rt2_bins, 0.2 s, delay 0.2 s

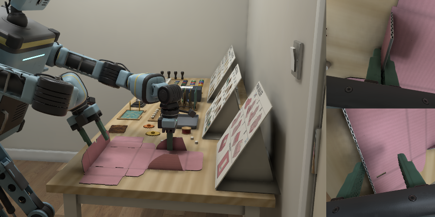R 402 -44 74, 47 1 -88, 88 1 47, 57. L 644 92 15, 1 0 -100, 1 -100 0, 2. Base. Camera 830 -1365 533, -14 96 -24, 99 15 0

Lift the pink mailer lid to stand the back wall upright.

0 140 128 120 128 135 128 124 128 128 128 128 128 128 255 128 128 128
